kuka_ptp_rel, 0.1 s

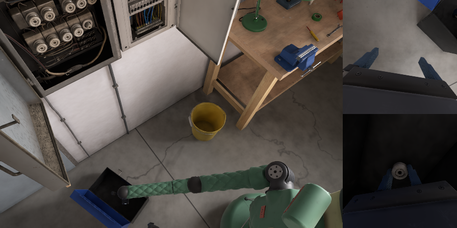R joints 49 -3 -19 37 13 -82 -1, 990 -91 37, 3 2 -100, 24 -97 -1, 39. L joints 22 12 -23 101 13 -102 25, 776 135 162, 26 0 -96, 0 -100 0, 110. Torso joints 116. Camera 672 235 2042, 4 -49 -87, -99 -14 4

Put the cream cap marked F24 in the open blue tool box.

R: PTP_REL {A1 0.10, A2 -0.03, A3 -0.01, A4 -0.20, A5 0.00, A6 0.05, A7 -0.01}
R: GRIP(29.6)
